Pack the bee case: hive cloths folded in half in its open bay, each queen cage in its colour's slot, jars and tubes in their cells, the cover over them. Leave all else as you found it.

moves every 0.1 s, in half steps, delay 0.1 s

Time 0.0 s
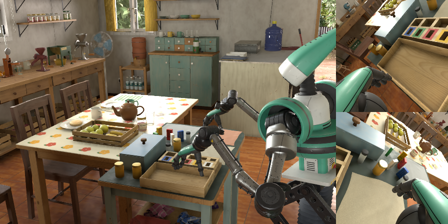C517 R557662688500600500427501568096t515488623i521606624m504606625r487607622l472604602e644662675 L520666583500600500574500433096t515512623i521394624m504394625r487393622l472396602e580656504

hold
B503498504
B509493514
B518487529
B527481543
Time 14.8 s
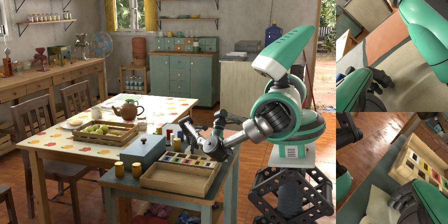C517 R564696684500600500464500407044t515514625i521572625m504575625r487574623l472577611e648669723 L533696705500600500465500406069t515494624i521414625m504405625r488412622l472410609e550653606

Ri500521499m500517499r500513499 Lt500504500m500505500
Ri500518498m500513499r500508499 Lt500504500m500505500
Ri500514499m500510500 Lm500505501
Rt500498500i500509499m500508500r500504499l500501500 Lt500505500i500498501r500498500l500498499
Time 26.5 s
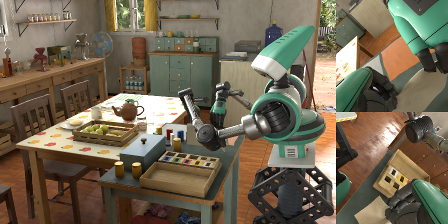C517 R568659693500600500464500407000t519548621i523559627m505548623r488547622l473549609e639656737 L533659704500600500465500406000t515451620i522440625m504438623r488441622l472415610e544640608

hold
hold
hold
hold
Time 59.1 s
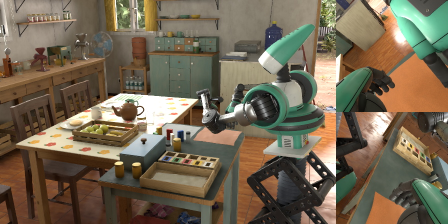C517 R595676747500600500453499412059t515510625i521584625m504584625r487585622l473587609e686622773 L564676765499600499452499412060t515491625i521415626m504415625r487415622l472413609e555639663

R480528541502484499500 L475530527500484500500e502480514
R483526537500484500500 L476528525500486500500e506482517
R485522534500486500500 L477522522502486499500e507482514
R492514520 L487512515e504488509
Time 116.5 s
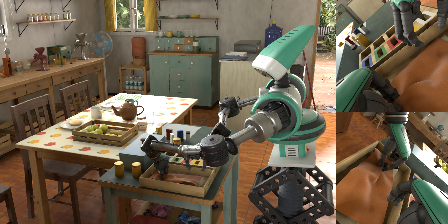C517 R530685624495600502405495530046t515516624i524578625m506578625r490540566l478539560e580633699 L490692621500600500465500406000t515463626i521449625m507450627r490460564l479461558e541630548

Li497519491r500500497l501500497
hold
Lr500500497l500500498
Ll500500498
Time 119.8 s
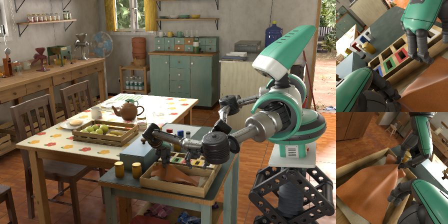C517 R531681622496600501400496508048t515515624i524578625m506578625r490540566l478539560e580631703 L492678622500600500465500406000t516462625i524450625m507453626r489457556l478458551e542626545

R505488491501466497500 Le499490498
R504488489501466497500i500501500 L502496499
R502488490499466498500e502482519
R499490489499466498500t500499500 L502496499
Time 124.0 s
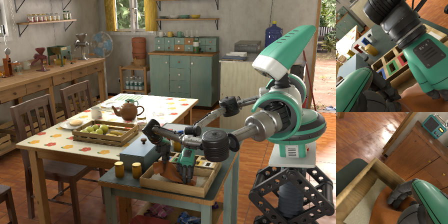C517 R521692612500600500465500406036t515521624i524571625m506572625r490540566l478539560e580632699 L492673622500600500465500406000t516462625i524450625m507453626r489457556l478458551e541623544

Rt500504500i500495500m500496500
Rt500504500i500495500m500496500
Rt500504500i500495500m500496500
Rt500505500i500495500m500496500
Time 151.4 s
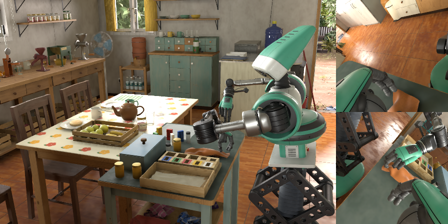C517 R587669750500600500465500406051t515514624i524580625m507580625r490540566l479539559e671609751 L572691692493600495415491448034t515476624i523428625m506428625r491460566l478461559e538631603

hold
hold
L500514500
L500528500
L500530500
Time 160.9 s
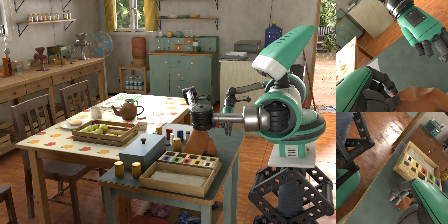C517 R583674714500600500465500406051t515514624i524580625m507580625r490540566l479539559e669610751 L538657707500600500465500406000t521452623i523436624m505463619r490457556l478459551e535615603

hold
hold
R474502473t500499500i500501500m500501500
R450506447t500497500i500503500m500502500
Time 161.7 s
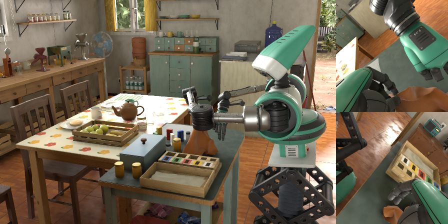C517 R570676701500600500465500406057t515511624i524583625m507583625r490540566l479539559e652618754 L538657707500600500465500406000t521452623i523436624m505463619r490457556l478459551e535615603

R473518477
R476520483
R483522488
R488522494
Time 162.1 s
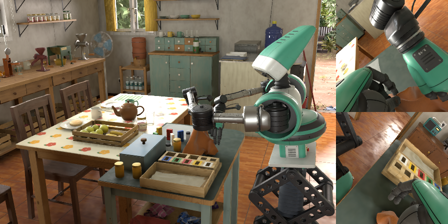C517 R565680697500600500465500406057t515511624i524583625m507583625r490540566l479539559e646622754 L538657707500600500465500406000t521452623i523436624m505463619r490457556l478459551e535615603

hold
hold
R500500500
hold
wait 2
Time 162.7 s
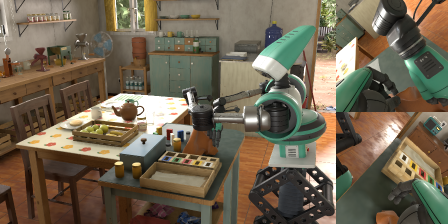C517 R564682697500600500465500406057t515511624i524583625m507583625r490540566l479539559e645623753 L538657707500600500465500406000t521452623i523436624m505463619r490457556l478459551e535615603

R497518499
R493538499
R491546500
R491540500
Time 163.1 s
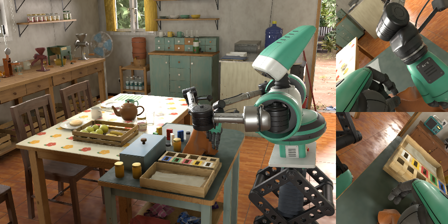C517 R563689697500600500465500406057t515511624i524583625m507583625r490540566l479539559e643625753 L538657707500600500465500406000t521452623i523436624m505463619r490457556l478459551e535615603

R493534499
R496528497
R499520498
R500514500
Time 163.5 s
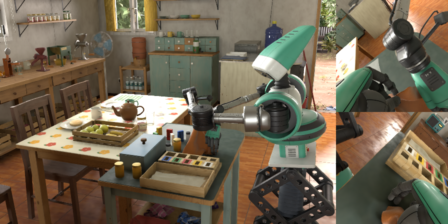C517 R562695696500600500465500406057t515511624i524583625m507583625r490540566l479539559e642627752 L538657707500600500465500406000t521452623i523436624m505463619r490457556l478459551e535615603

hold
R500502500
hold
Rt500506500i500495500m500495500
hold
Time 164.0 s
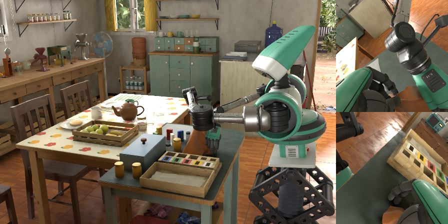C517 R562696696500600500465500406055t515512624i524582625m507582625r490540566l479539559e642628752 L538657707500600500465500406000t521452623i523436624m505463619r490457556l478459551e535615603

Ri500495500m500495500
Rt500504500i500495500m500495500
Rt500504500i500495500m500495500
Ri500495500m500495500
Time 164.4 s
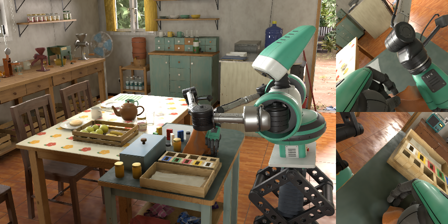C517 R562696696500600500465500406042t515518624i524575625m507575625r490540566l479539559e642628752 L538657707500600500465500406000t521452623i523436624m505463619r490457556l478459551e535615603

Rt500504500i500495500m500495500
Rt500504500i500495500m500495500
Rt500504500i500495500m500495500
Rt500504500i500495500m500495500
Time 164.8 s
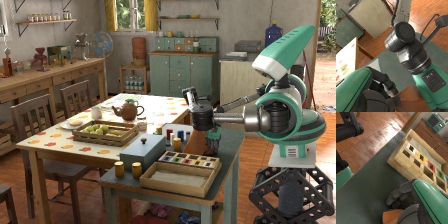C517 R562696696500600500465500406032t515522624i524569626m507569625r490540566l479539559e642628752 L538657707500600500465500406000t521452623i523436624m505463619r490457556l478459551e535615603

Rt500504500i500495500m500495500
Rt500505500i500495500m500495500
Rt500505500i500494500m500495500
Rt500505500i500494500m500495500
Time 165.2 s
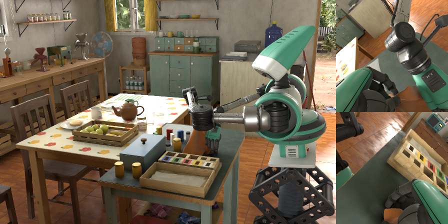C517 R562696696500600500465500406020t515527625i524563626m506563626r490540566l479539559e642628752 L538657707500600500465500406000t521452623i523436624m505463619r490457556l478459551e535615603

Rt500505500i500494500m500494500
Rt500505500i500494500m500494500
Rt499505500i500494500m500494500
Rt499505500i500494500m500494500
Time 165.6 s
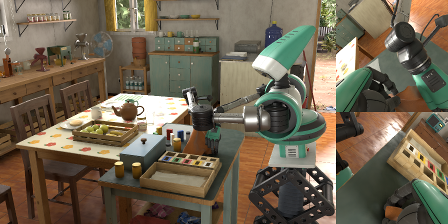C517 R562696696500600500465500406008t515533625i524556626m507556626r490540566l479539559e642628752 L538657707500600500465500406000t521452623i523436624m505463619r490457556l478459551e535615603

Rt500505500i500494500m500494500
Rt500506500i500493499m500494500
Rt500506499m500494499
Rt500507500
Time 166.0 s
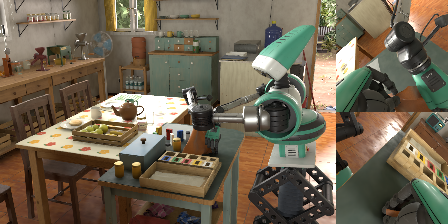C517 R562696696500600500465500406000t515536625i525549625m507551627r490540566l479539559e642628752 L538657707500600500465500406000t521452623i523436624m505463619r490457556l478459551e535615603

Rt500506499i499498499m499496498
Rt502519494i497492497m498490495r500500499l500500499
Rt503532485i495486493m497484490r500500497l500500498
Rt505541478i493482491m497480487l500500497
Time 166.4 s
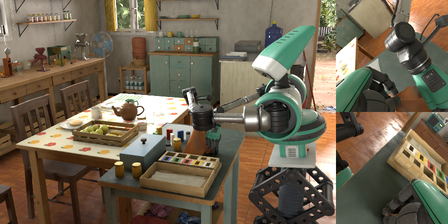C517 R562696696500600500465500406000t515538626i523548625m506549626r490540565l479539558e642628752 L538657707500600500465500406000t521452623i523436624m505463619r490457556l478459551e535615603

Rr500500497
Rr500500497l501501497
Rr500500497
Rr500500497l501501498
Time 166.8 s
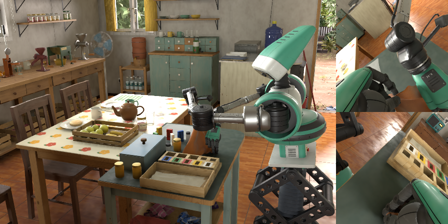C517 R562696696500600500465500406000t515538625i524547625m507549626r490540561l479540555e642628752 L538657707500600500465500406000t521452623i523436624m505463619r490457556l478459551e535615603

Rr500500497l500500498
Rl500500498
Rr500501498l500500498
Rl500501498
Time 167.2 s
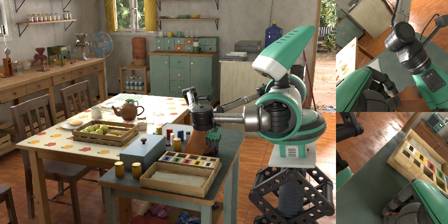C517 R562696696500600500465500406000t515538625i524547625m507549626r491540558l479540553e642628752 L538657707500600500465500406000t521452623i523436624m505463619r490457556l478459551e535615603

Rr499501499
Rm497482489r499501499
R504490498l500501499 L500498500
R509472496r500501499 L498498501
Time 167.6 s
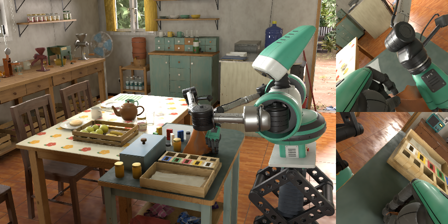C517 R562695696500600500465500406000t515538625i524547625m506548625r490541557l478541551e642627752 L538657707500600500465500406000t521452623i523436624m505463619r490457556l478459551e535615603

R513456496r500501499 L498496501
R515450495r500502499 L498494501
R516448497 L498492501
R517446498 L496490502
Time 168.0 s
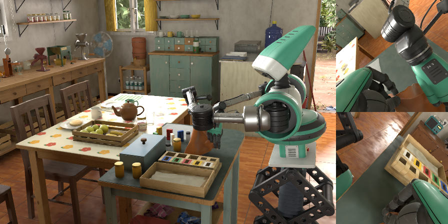C517 R565685695500600500465500406000t515538625i524547625m506548625r490543556l478542551e645624753 L537656708500600500465500406000t521452623i523436624m505463619r490457556l478459551e535615603

R517444503 L497488504
R517444503 L498484505
R517440503 L499482507
R520440504 L498478510
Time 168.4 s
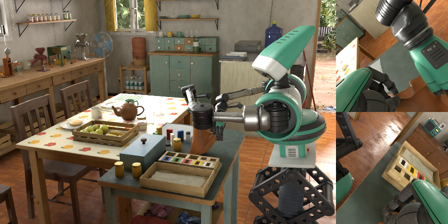C517 R568674696500600500465500406000t515538625i524547625m506548625r490543556l478542551e650620754 L537653709500600500465500406000t521452623i523436624m505463619r490457556l478459551e535614604

R521440506 L498476510
R521440506 L499474512e505480515
R519440507 L500472513
R518438509 L498470514
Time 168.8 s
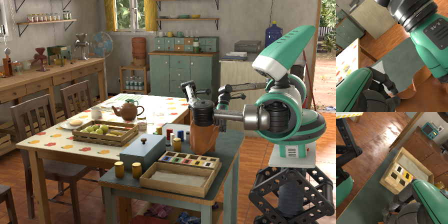C517 R572661697499600500465500406000t515538625i524547625m506548625r490543556l478542551e654615754 L536648711500600500465500406000t521452623i523436624m505463619r490457556l478459551e537610607

R516440510 L497472512
R514440511 L499472512
R512442512 L500470513
R511444513 L501470515
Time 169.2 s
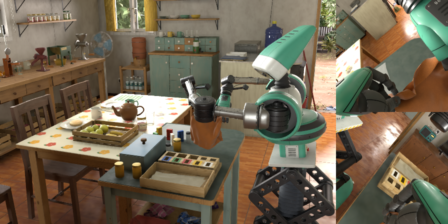C517 R575649700499600500465500406000t515538625i524547625m506548625r490543556l478542551e658612754 L536642714500600500465500406000t521452623i523436624m505463619r490457556l478459551e538608611

R510446511 L501470515
R510448511 L502470514
R508450512 L502468514
R506454513 L502470514e512476516
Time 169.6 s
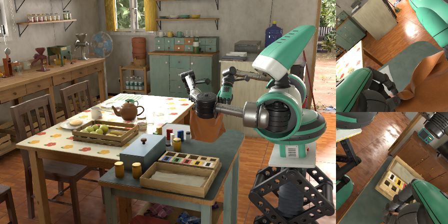C517 R577638702500600500465500406000t515538625i524547625m506548625r490543556l478542551e658610754 L537636717500600500465500406000t521452623i523436624m505463619r490457556l478459551e540605615

R504466509e498488501 L501478511e510476511
L503490505
hold
hold
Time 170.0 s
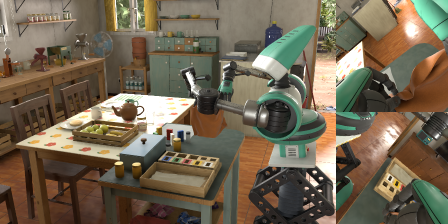C517 R578633703500600500465500406000t515538625i524547625m506548625r490543556l478542551e658609754 L537633719500600500465500406000t521452623i523436624m505463619r490457556l478459551e542601617

R500500500
hold
hold
hold
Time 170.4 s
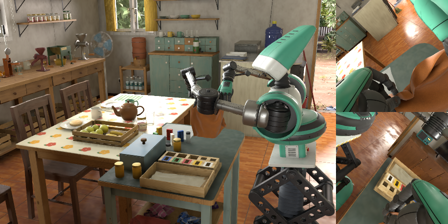C517 R578633703500600500465500406000t515538625i524547625m506548625r490543556l478542551e658609754 L537634719500600500465500406000t521452623i523436624m505463619r490457556l478459551e542601617

hold
hold
hold
hold
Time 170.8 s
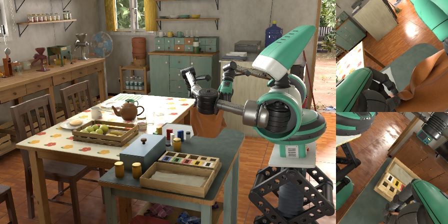C517 R578634703500600500465500406000t515538625i524547625m506548625r490543556l478542551e658609754 L537634718500600500465500406000t521452623i523436624m505463619r490457556l478459551e542601617

hold
hold
R494496478 L492496479
R488492457 L484492459
